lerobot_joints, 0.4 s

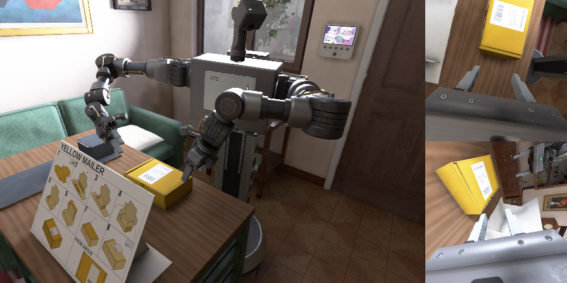R joints 91 88 -116 121 -10 28 -28, 445 -299 154, 37 85 -37, 15 35 93, 40. L joints 98 20 -91 106 -66 13 79, 489 38 160, -9 -42 -91, -98 21 0, 70. Torso joints 701. Base. Camera 1102 347 629, -83 -33 -46, -39 92 4
{"right_j1.pos": 90.7, "right_j2.pos": 88.4, "right_j3.pos": -116.0, "right_j4.pos": 120.7, "right_j5.pos": -9.6, "right_j6.pos": 28.1, "right_j7.pos": -28.0, "right_grip.pos": 36, "left_j1.pos": 98.4, "left_j2.pos": 19.6, "left_j3.pos": -90.8, "left_j4.pos": 106.0, "left_j5.pos": -66.1, "left_j6.pos": 13.3, "left_j7.pos": 78.7, "left_grip.pos": 64, "t1.pos": 700.8, "forward.pos": 0.0, "left.pos": 0.0, "turn_left.pos": 0.0}

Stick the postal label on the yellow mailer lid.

{"done": true}
